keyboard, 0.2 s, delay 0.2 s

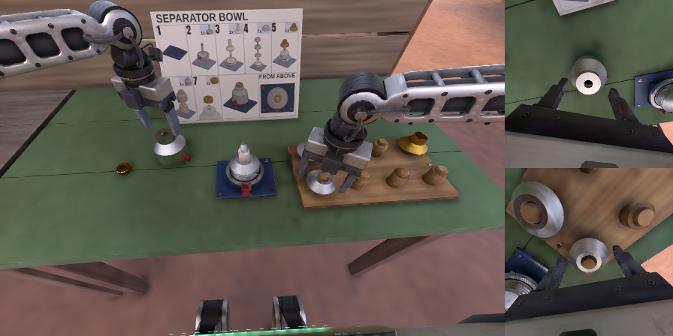R 163 379 266, 0 100 0, 89 0 -46, 86. L -225 321 387, 0 100 0, 93 0 -36, 76. Base. Head -3 52. Camera 425, 0 78 62, 100 0 0

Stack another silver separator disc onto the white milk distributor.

R> x27
